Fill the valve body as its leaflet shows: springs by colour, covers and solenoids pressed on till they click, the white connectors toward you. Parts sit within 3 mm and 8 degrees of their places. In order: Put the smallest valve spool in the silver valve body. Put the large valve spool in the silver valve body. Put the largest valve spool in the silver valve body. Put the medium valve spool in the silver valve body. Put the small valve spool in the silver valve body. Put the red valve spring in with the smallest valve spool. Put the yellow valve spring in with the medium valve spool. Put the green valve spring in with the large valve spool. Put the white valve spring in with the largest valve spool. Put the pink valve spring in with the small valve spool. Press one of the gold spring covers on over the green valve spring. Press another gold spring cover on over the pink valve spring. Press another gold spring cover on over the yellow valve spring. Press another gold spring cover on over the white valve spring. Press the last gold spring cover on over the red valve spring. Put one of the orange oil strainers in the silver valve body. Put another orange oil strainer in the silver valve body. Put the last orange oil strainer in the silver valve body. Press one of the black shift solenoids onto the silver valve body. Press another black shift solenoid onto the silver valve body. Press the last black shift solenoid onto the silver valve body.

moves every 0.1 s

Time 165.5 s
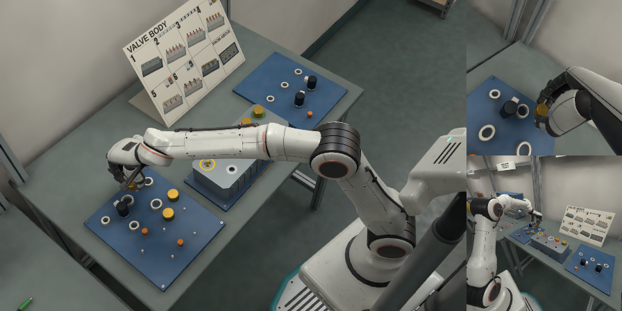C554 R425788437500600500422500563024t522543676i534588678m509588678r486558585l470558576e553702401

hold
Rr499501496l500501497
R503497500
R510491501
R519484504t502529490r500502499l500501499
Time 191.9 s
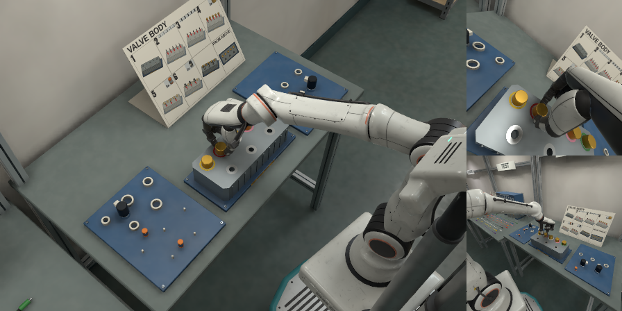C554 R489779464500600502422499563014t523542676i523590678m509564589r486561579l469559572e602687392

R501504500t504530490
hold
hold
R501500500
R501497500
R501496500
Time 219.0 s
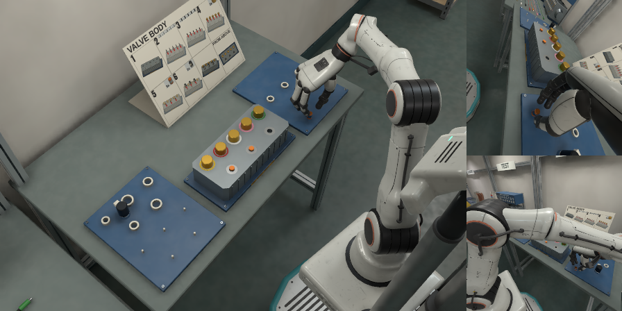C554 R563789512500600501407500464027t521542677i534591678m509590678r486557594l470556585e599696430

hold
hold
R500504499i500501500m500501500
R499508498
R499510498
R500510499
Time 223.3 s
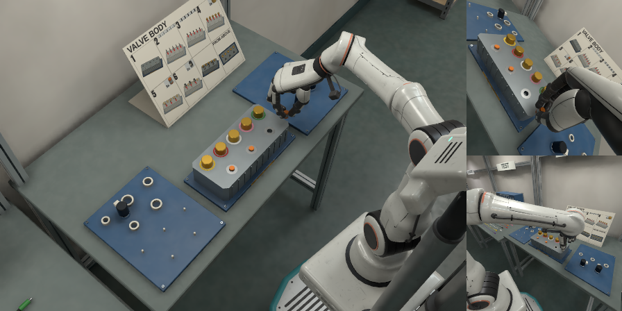C554 R538773491500600504403499524006t521552676i533577678m509581678r485560582l469559574e602687390

R468501473502516501500
R475506479501510501500
R484510486501505501500
R493508494
hold
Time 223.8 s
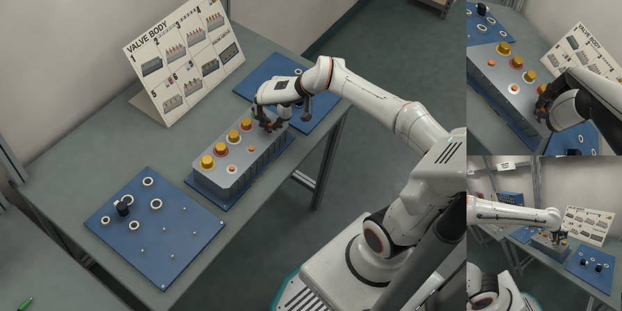C554 R527776482501600506409498541006t521552676i533577678m509581678r485560582l469559574e607688382

hold
R501500499
hold
R501500499501500501500
R501501499502500501500
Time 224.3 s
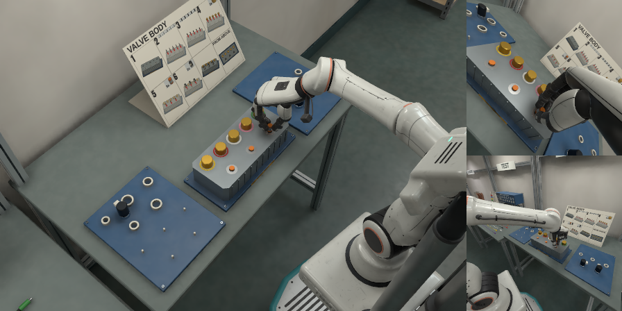C554 R527776482500600506409497540006t521552676i533577678m509581678r485560582l469559574e607688381

R501502499
R501503500
R501503500
R500504500
R500504500i500498500m500496498
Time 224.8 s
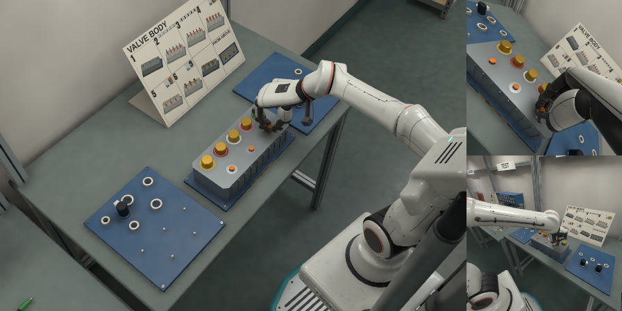C554 R527778482499600507409496540006t521552676i533577678m509581678r485560582l469559574e607688381

R500504500
R501502500
Rt500505499
Rt500504499m500497498r500500501l501499501
Rr500500502l501499502
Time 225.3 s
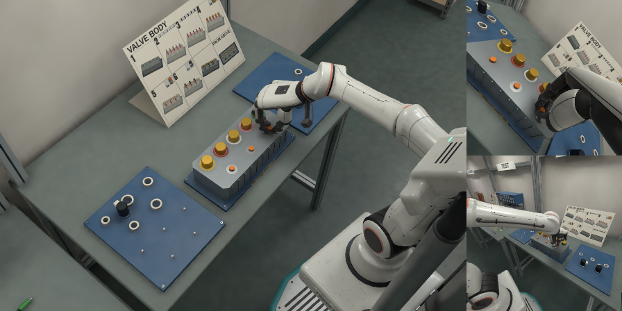C554 R527779482499600507409496540006t521552677i534577679m509581678r485559582l469558574e607688381

Rm500497499
hold
hold
R501500501
hold
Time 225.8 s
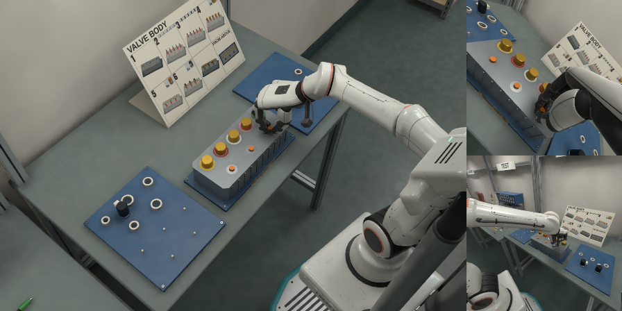C554 R527779482499600507409496540006t521552677i534577679m509581678r486559584l470558576e607688382

hold
hold
Rt500502499i500499499m500498499
Rt500501500i500499500m500499500
Rt500499500i500501500m500501500
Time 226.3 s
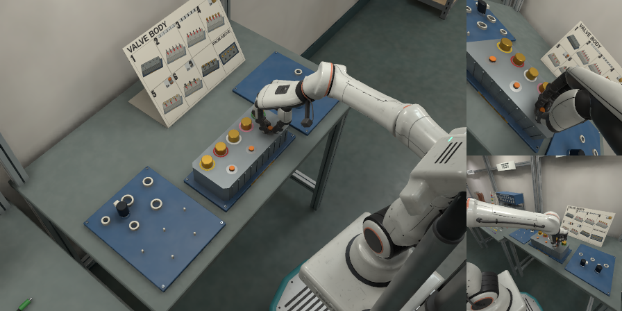C554 R527779482499600507409496540007t521551677i534577679m509581678r486559584l470558576e607688382

Rt500499500i500502500m500502500
Rt500498500i500503500m500503500
Rt500497500i500504500m500503500
Rt500492500i500512500m500508500r500499503l500499502
Rt500487500i500515500m500512500r500497505l500498506
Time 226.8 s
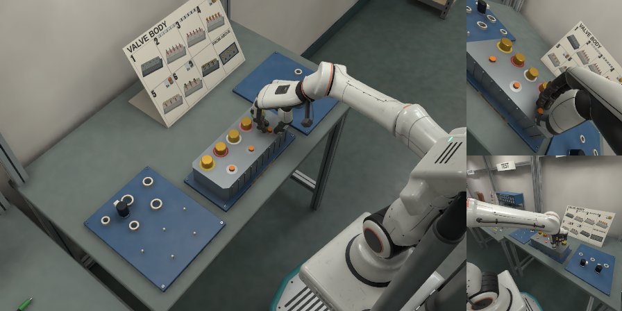C554 R527779482499600507409496540022t521544677i534587678m509589678r486558586l469557577e607688382

Ri500514500m500511500r500497505
Rm500506500r500498504l501499505
Rr500500503
Rr500500503l501500502
Ri499500500r500501502
Rr500501502l500500501
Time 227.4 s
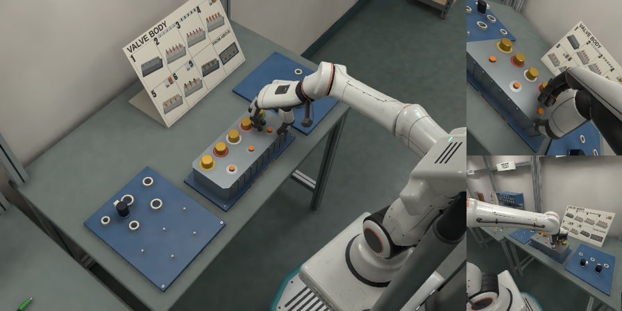C554 R527779482499600507409496540041t521536677i534598678m509597678r486556592l470555584e607688382

R501495500
R502486502
R507482510500498500500
R514484522499496500500
R521492532498495500500
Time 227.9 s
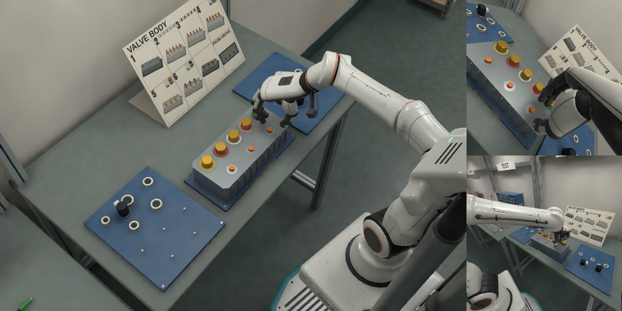C554 R530773487499600507407496538041t521536677i533598678m509597678r486557594l469555585e605687383

R525499539497494499500
R527504541497493499500
R527506542498493499500
R527508541498493499500
R527509540498493499500
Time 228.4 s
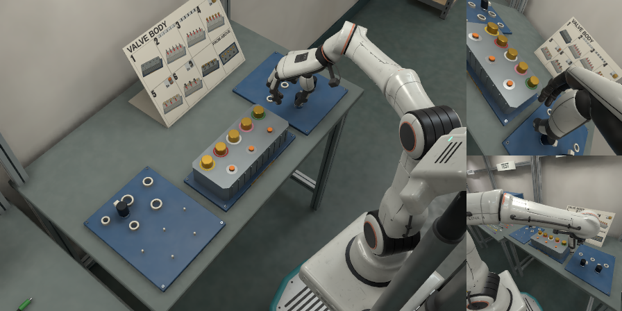C554 R544774508499600503403499525041t521536677i533598678m509597678r486557594l469555585e599688405

R525510538499494499500
R523511534499495500500
R518513526499496499500
R512514517500498499500
R506510508
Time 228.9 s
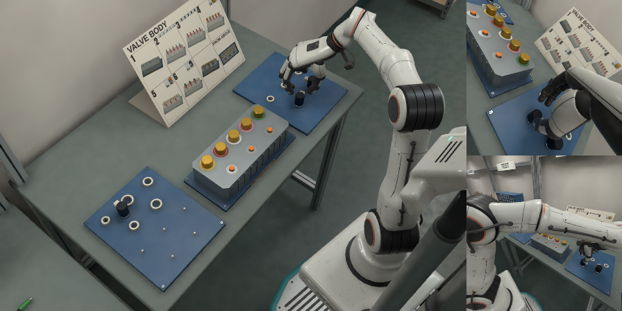C554 R554781525500600500401500516041t521536677i533598678m509597678r486557594l469555585e598693425

R502504502
hold
hold
hold
hold
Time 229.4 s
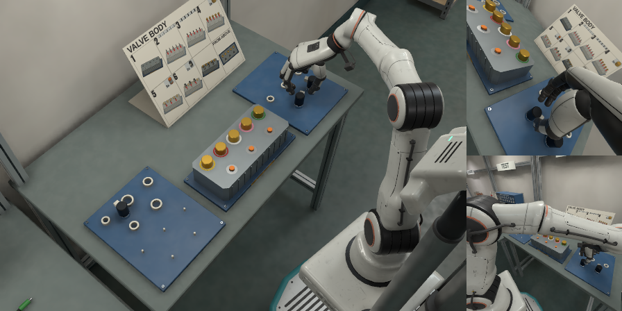C554 R555783526500600500401500516041t521536677i533598678m509597678r486557594l469555585e598693426

hold
R500499498
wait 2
R500499499
hold
R500500499t500498500i500502500m500502500
R500505499500498500500t500497500i500503500m500503500
R500511499500497500500
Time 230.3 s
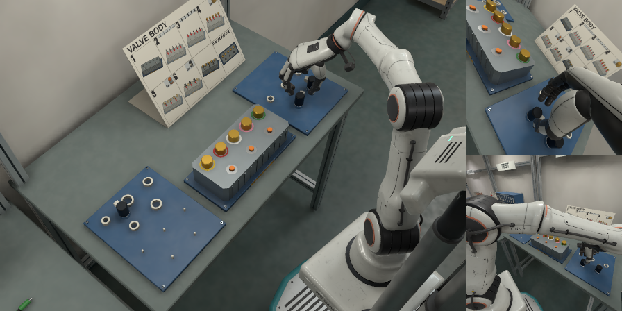C554 R555783525500600500401500515044t521534677i533599678m509599678r486557594l469555585e598694426

R500515499500498500500
R500515499
R500512499
R501508499
hold
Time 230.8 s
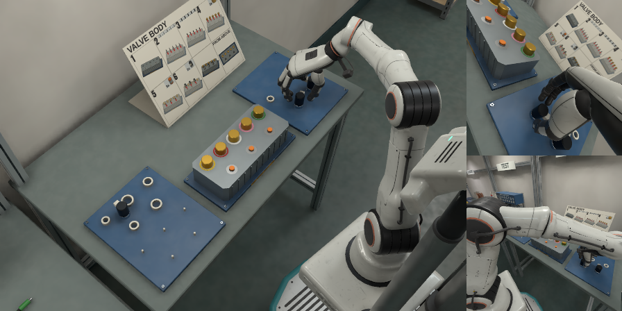C554 R555791525500600500401500514047t521533677i533601678m509600678r486557594l469555585e598695428

hold
R500499499
hold
Rt501504500i500496500m500497500
Rt501506500i500494500m500494500
Rt500506500i500494500
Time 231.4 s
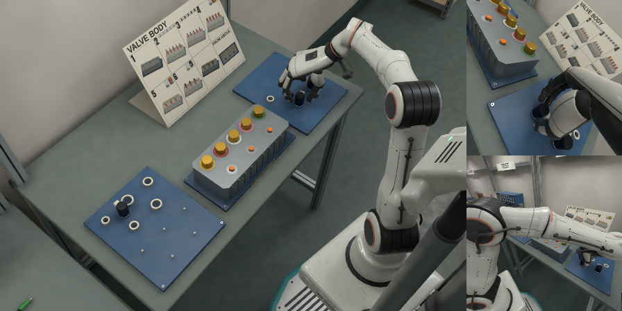C554 R555791525500600500401500514040t521536677i533597678m509597678r486557594l469555585e598695428

Rt500505500i500494500m500494500
Rt500504500i500494500m500494500
Rt500504500i500494500m500494500
Rt500504500i500493500m500494500
Rt500500499i500498500m500499500
